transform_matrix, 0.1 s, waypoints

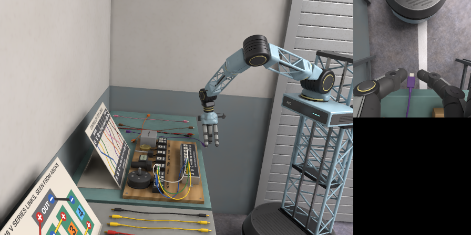R 534 -269 841, -11 10 -99, 39 92 5, 18, tips 0 -21 176, 30 122 159, 0 20 178, -30 125 157. Base. Camera 1527 1373 1612, -40 -86 -32, -92 39 8
matrix: -0.912 0.394 -0.115 0.534 0.384 0.918 0.098 -0.269 0.144 0.045 -0.989 0.841; gripper: 0.018; thumb: 0.000 -0.021 0.176; index: 0.030 0.122 0.159; middle: 0.000 0.020 0.178; ring: -0.030 0.125 0.157
base: 0.000 0.000 0.000

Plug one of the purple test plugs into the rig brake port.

matrix: -0.914 0.392 -0.102 0.561 0.377 0.915 0.141 -0.282 0.149 0.091 -0.985 0.838; gripper: 0.029; thumb: 0.000 -0.027 0.176; index: 0.030 0.126 0.156; middle: 0.000 0.025 0.178; ring: -0.030 0.124 0.157
base: -0.001 0.000 0.000
